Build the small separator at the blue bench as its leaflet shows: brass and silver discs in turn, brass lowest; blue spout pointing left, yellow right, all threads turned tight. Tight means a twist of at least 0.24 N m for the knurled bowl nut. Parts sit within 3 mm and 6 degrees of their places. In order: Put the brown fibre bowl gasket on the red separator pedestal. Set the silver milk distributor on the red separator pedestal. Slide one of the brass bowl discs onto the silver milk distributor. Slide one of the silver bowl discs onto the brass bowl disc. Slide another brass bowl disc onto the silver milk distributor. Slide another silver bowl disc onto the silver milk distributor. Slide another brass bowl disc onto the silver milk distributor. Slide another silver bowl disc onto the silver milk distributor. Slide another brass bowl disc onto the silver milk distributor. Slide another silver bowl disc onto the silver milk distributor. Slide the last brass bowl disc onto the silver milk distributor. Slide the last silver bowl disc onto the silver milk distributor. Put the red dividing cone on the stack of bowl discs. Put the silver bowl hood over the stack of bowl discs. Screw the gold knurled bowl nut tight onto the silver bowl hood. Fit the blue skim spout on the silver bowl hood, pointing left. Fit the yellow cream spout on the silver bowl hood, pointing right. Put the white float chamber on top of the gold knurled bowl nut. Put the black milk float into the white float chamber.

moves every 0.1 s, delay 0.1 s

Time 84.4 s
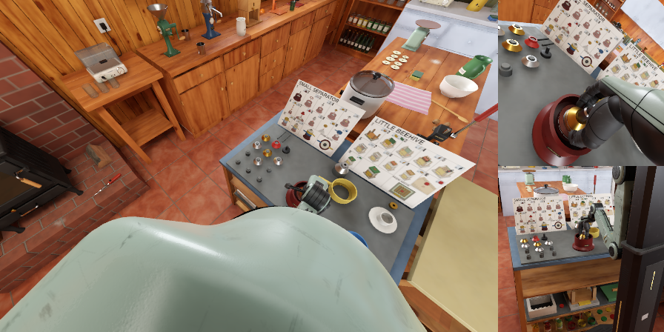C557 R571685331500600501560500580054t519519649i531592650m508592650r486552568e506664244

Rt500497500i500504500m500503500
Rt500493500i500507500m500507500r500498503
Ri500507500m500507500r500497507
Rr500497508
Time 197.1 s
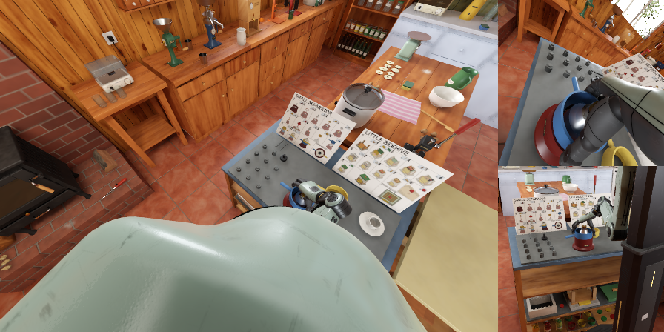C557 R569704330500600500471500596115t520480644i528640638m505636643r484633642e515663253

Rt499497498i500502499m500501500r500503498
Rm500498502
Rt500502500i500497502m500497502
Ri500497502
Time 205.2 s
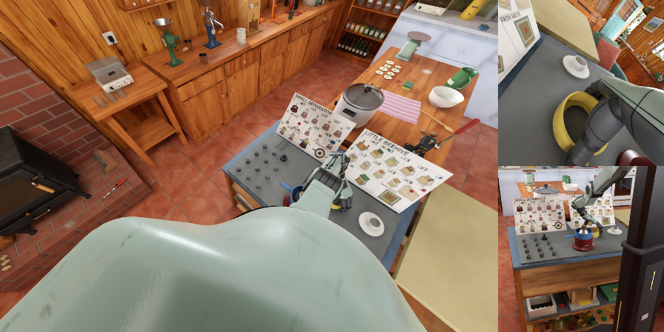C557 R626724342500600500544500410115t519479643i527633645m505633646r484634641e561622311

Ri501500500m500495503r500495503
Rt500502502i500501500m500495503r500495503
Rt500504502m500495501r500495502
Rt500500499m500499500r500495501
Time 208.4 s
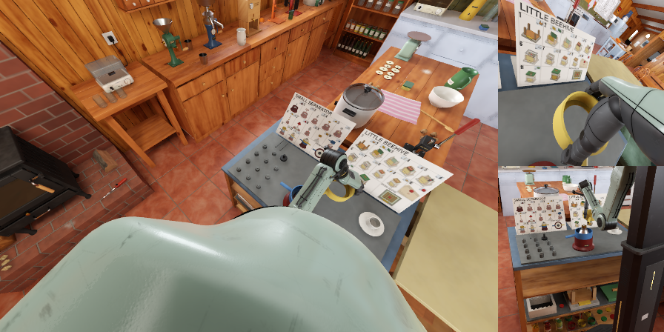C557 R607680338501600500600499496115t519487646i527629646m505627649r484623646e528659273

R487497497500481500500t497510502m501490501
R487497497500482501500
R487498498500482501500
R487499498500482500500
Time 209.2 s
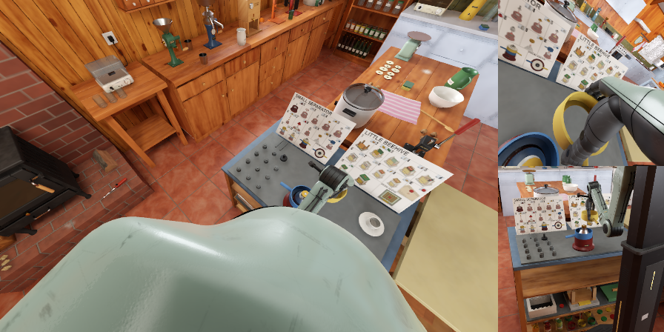C557 R596679336501600500585499552115t518487646i528629646m505627649r484623646e520662260

R488500498500481501500
R488500498500481501500
R488500497500482500500
R488499497500482500500t499511503m500491502
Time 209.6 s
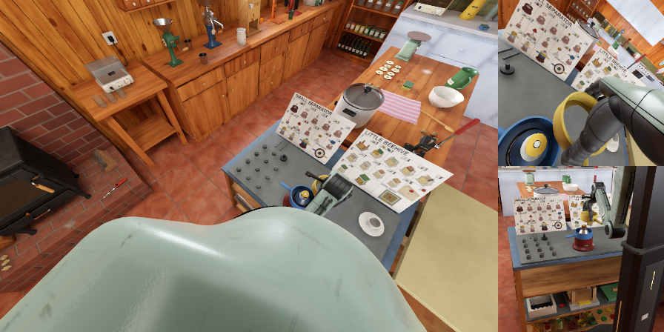C557 R590679334501600500567500575115t518487646i528629646m505627649r484623646e519663257

R488499498500481501500
R488500498500482501500
R488500497500482500500
R488500497500481500500
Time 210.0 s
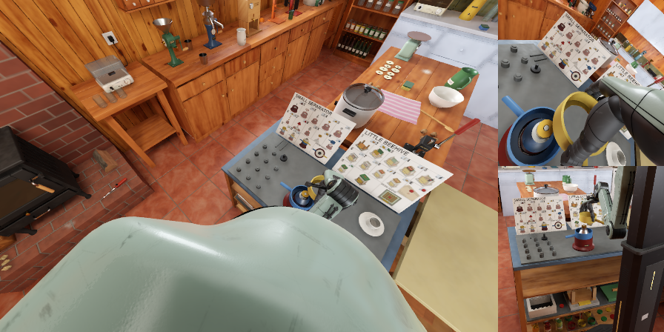C557 R585679333501600500542499591115t518485646i527628646m505627650r484623646e518663255

R488500498500481501500
R489500498500482501500
R489500497500482500500
R488500497499482500500t500512503i499492503r501498500
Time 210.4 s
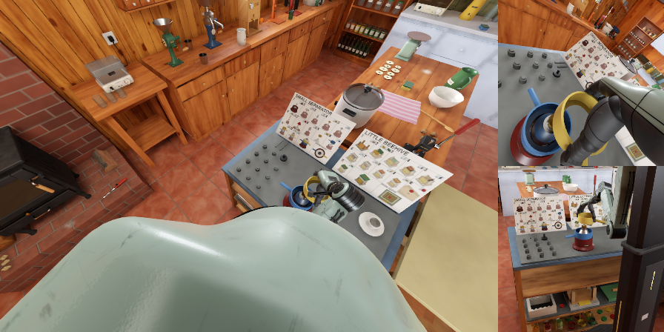C557 R580679332501600501514499599115t519485646i527629646m505627650r484623646e519663256

R488499498499481501500
R488499498500481501500
R488499498500482500500
R488500498500482500500
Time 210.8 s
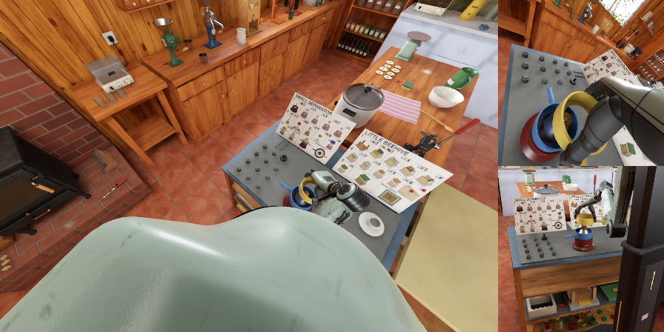C557 R574679331501600501485500599115t520485646i527631646m505628650r484623645e522662257

R489500498500482501500
R490499498499484501500t498512502i500489503r500498501
R492499498499487500500
R494500499500491500500
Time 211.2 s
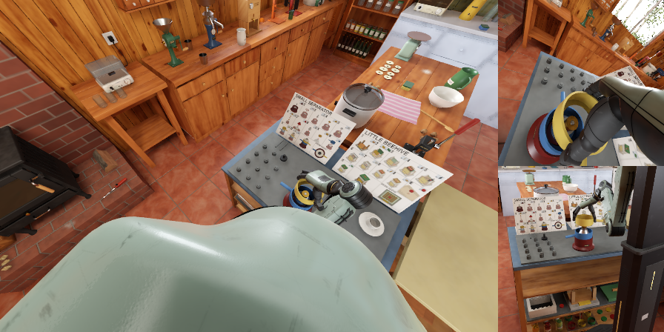C557 R570679330501600500461500592115t520487646i527630646m505628650r484624646e525662259

hold
Rt497509502m499489501r501497501
hold
hold
R501508499500500499500
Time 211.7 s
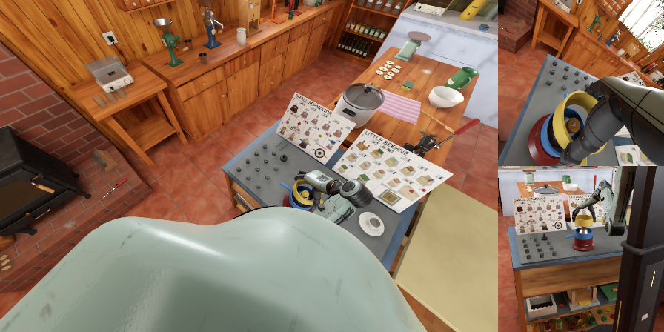C557 R569679330500600500458500591115t520486646i527630646m505628650r484624646e525662259

R501517499501499497500
R500523499
R499524499
R500519500
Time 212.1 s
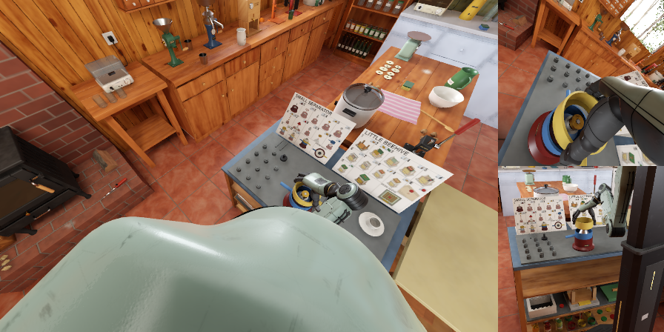C557 R569687330503600501457500591115t520486646i527630646m505628650r484624646e521663257

R500512500
R500508500
R500506500
R500503500t496510502i500489504m500489501
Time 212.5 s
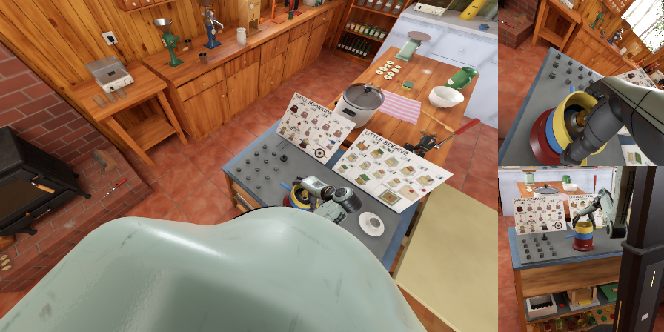C557 R569692330503600501457500590115t520486646i527630646m505628650r484624646e520663256

hold
hold
Rt499505501i500494502m500495501r500499500
Rt501500500i500499500m499500500r499500500
Ri500500499m500501500r500501500
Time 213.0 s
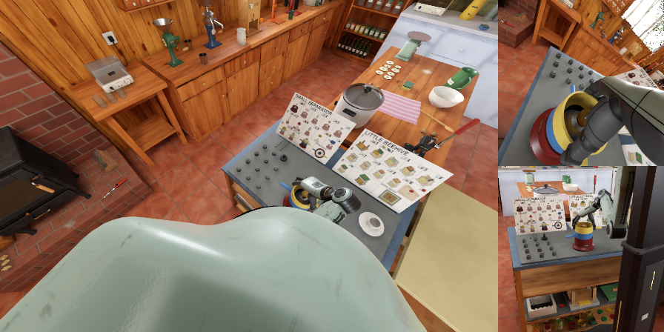C557 R569693330503600501457500591115t519485646i528631645m505629650r484624646e520663256

Rt500499499i500500499m500501499
Rt500499499i500500499r501501500
Rt500498499i500501499m500501499r500502499
Rt500494497i500505497m500505497r500505497
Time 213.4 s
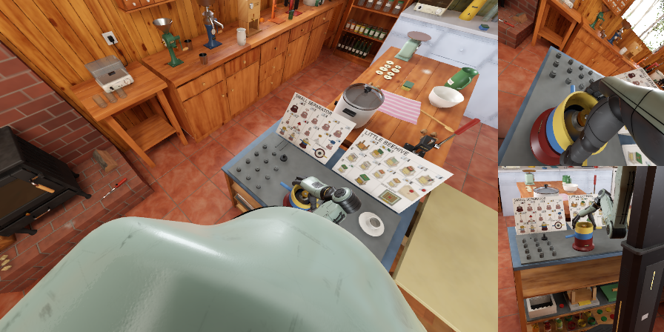C557 R569693330503600501457500591115t520483645i528632644m505630649r484626646e520663256

Rt500493496i500507496m500508494r500508495
Ri499505497m500506495r500509495
Ri499502499r500508496
Ri500499501
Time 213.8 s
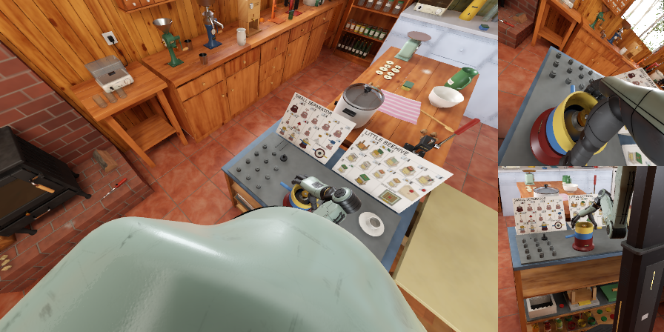C557 R569693330503600501457500591115t520477641i527638641m505637643r484634641e520663256

Rt500499500i500498502
hold
R500499500i500499501
R500493500
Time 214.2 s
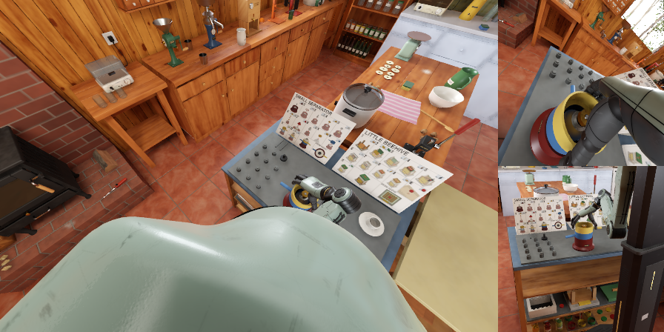C557 R569693330503600501457500591115t520476641i527636642m505637643r484637639e520663256

R500483500
R500477500
R500475500
R500481500
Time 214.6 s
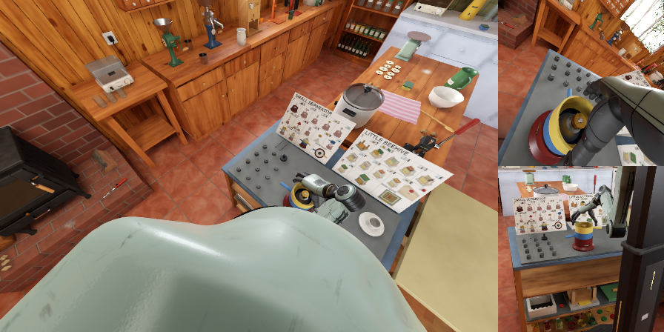C557 R569684330503600502458500591115t520476641i527636643m505637643r484637639e522662257

R500491500
hold
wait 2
Rm500499500
Rt500502502i501497502m501498501r499491502
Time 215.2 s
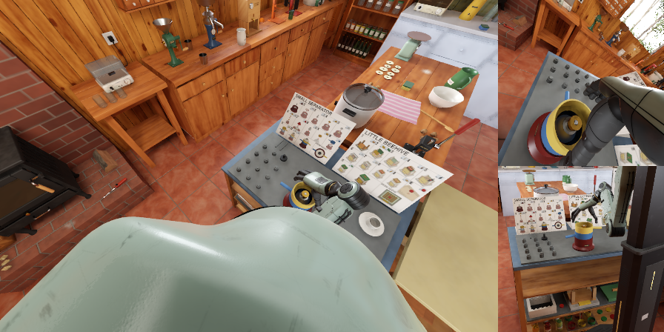C557 R569682330503600501457500591115t520476641i527636643m505637643r484637639e523662258

Rt500508505i502491506m502494504r499452500
Rt500510505i503490506m503491505r501423475
Rt500510505m502491506r503425449
Rt500505503r503458443
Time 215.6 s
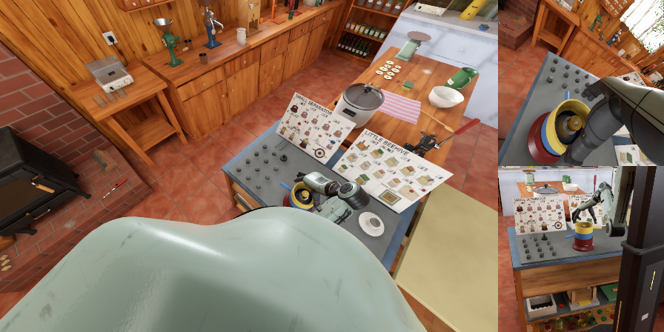C557 R569682330503600501458500591115t520485646i530627648m508629648r485561617e523662258

Rr501486468
Rm500499500r501498490
Rr500500495
hold
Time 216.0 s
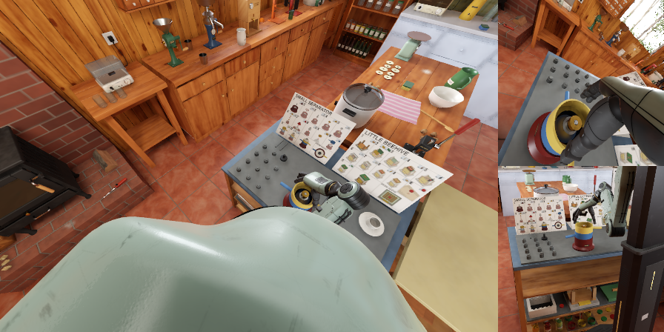C557 R569682330503600501457500591115t520487647i530626649m508626650r486548584e523662258

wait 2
Rr500500499
R501499500t500506501i500495501m500498500
R506494498500503500500t500510501i500491501m500495500
R514488496500507500500t500512501i500489501m500492500
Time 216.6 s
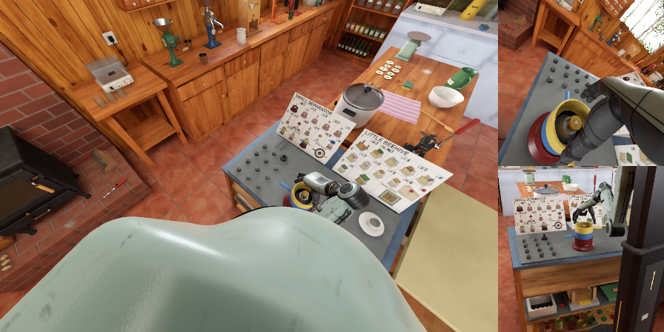C557 R570681330503600501458500591115t520490648i530623649m508625650r486548580e524662258

R525488493500512500500t500511500i500490500m500490500
R534492491500515500500t500511500i500490500m500489500
R538496490500517500500t500511500i500489500m500489500
R539499489500518500500i500489500m500489500
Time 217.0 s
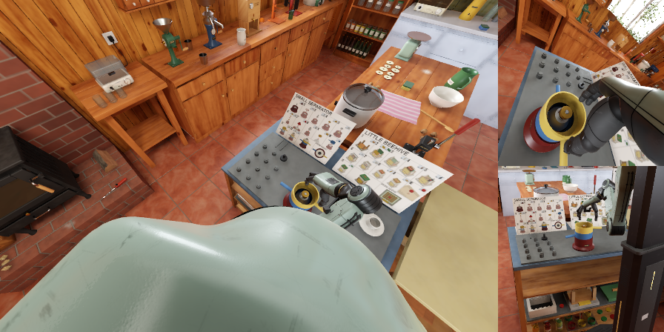C557 R582677327503600501476500597087t520504648i530609650m508613650r486548580e529661259

R539500489500518500500t500506500i500495500m500489500
R540500490500518500500i500496500m500495500
R540502489500518500500m500495500
R539503489500519500500t500504500i500497500m500499500
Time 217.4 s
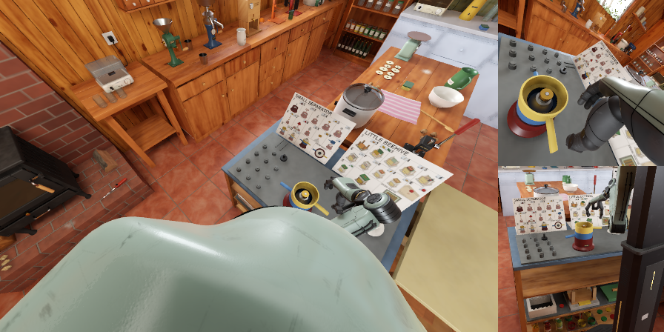C557 R600677322501600501504499600070t520512649i530601650m508602650r486548580e535660259

R539503490500519499500t499500500i500499500
R539504490500518499500m500499500
R539505489500518499500t500499500
R540506489499518500500
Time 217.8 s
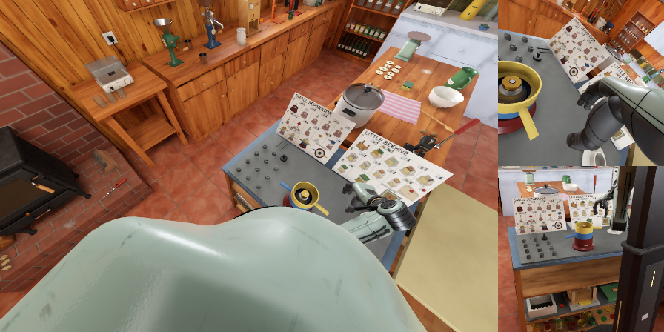C557 R617678317501600501532499595068t519512649i530599650m508600650r486548580e540658259

R540507490499518500500
R539509489500518499500
R539511489500518499500
R539513490500519499500
